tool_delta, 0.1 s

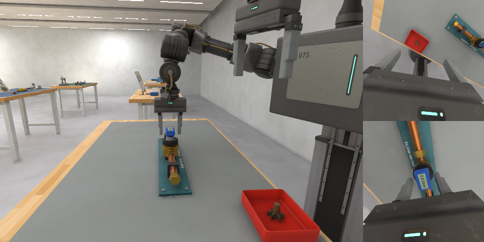R -40 219 716, 0 100 0, -99 0 -12, 55. L 149 2 407, 0 100 0, -41 0 91, 110. Base. Camera 331, 0 24 97, 100 -1 0

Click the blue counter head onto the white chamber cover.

R500500472500500500500 L500500500 B500500500
